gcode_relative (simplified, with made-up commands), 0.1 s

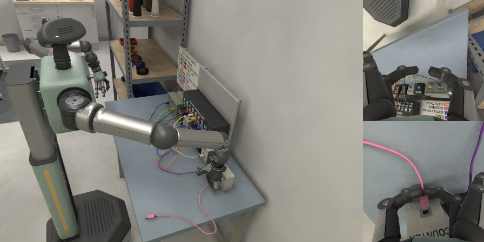R 626 -417 31, 0 15 -99, 5 99 15, 0, tips 0 -10 129, 23 101 131, 0 6 131, -23 103 128. L 266 441 155, 28 -27 -92, 52 85 -9, 18, tips 0 19 129, 23 -101 131, 0 -17 130, -23 -96 135. Base. Camera 99 -1102 1020, 36 73 -59, 92 -39 8

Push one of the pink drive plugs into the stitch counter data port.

T1 G91 G1 X2.3 Y0.5 Z0.0
